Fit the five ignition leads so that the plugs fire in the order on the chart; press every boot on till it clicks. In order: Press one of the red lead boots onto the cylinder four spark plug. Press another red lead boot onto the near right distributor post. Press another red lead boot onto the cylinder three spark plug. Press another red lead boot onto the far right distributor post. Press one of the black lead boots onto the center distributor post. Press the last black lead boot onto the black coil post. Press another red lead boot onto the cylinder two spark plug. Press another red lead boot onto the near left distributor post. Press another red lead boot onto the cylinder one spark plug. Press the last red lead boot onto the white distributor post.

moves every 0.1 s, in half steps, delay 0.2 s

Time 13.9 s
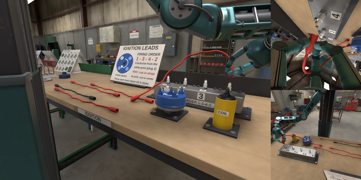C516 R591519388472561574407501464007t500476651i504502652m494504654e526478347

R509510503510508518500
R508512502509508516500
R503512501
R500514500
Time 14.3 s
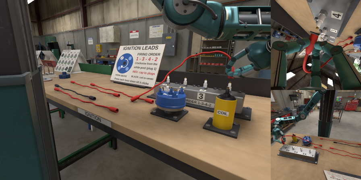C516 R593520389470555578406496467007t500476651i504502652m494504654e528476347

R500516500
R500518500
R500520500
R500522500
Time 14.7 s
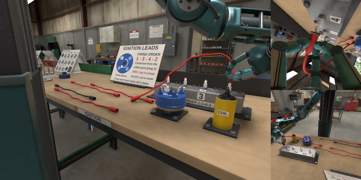C516 R593524389470554579405494468007t500476651i504502652m494504654e530474346

R500520500
R500518500
R500520500t500522489i470483472m534480469
R499522503t500525488i467481468m537479465
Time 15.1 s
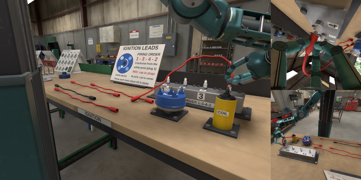C516 R592527389470554579405495468007t500476651i504502652m494504654e531472346

R499526503t500527486i465480464m539477460
R499528506
R500526507t500528485
hold
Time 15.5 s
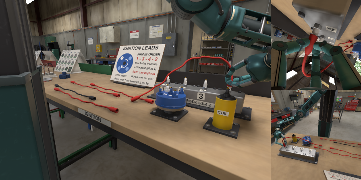C516 R592529389471554579405495468005t500476651i502501652m495503653e534470346

hold
R501514504
R501508504
R501502502
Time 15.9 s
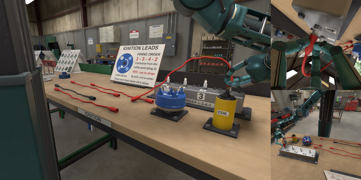C516 R592529389471553579405496468005t500476650i502501652m495503654e535468346

R501496502
hold
Ri465480464
Rt500525488i468481469m536479465
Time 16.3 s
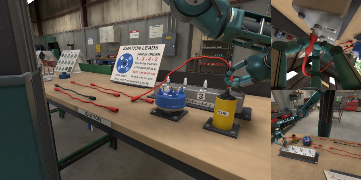C516 R592529389470554579405494468006t500476650i503502652m494503654e533471346

Rt500527485i465480464m539478460
hold
Rt500513494i476486479m528484476
Rt500482500i508504501m494503500
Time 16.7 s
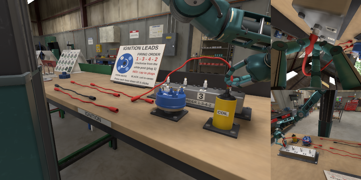C516 R592529389470554578405494468006t500476650i503502652m494503654e532471346

Rt500483499i507504500
Rt500483499i507504501m496502499
Rt500493501m499501498
Rt500502502
Rt500505502m500500499
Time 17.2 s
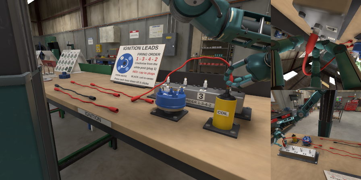C516 R593528389470554579405495468026t500459649i509505652m489506654e532471346

hold
Rt500503501
hold
hold
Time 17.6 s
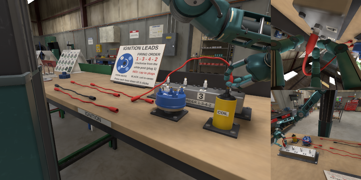C516 R593529389470554579405494468024t500463651i510506653m489506652e532471346

hold
R506490488499500498500
R516478477498498494500
R529462468494490480500
R538454467485478464500
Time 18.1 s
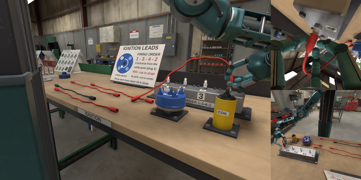C516 R593527388471555578405495468023t500464652i510506653m489506652e532471346

R538460481476466451500t500499500
R534472500470458443500
R529482517468454440500
R529484524468452437500
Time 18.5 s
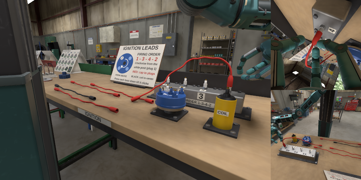C516 R601520382475571566414515451023t500464652i510506653m489506652e536468344

R527484528468452437500
R524484532469452438500
R522484536469452438500
R523484540469450438500
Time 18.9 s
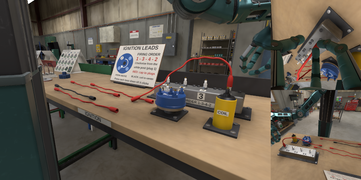C516 R607517386494591541447532421024t500463652i510506653m489506652e535468351

R519484545471450440500
R514482549471448440500
R507484551471448440500
R499486554471448440500
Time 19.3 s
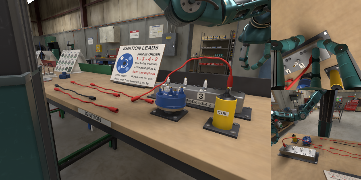C516 R612514394524594523492526404024t500463652i510506653m489506652e532472358

R491490557470446443500
R482492559470446443500
R475492562470444443500
R467494562468444444500
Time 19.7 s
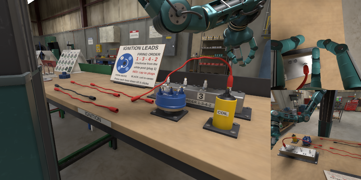C516 R613511405554582519534499406024t500463652i510506653m489506652e526477364

R457496561470442446500
R448498558468442447500
R441498556469442448500
R436496552469442448500
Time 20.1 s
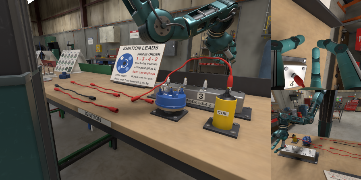C516 R606509418573562529560461430024t500463652i510506653m489506652e515484368

R431498548467440450500
R425500543467440450500
R421500538467440450500
R420500532466440451500
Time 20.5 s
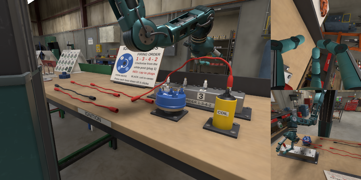C516 R592508429576543549561426470024t500463652i510506653m489506652e504490369

R418498525466440451500
R414500521465438454500
R412504517465438454500
R410508514464438455500
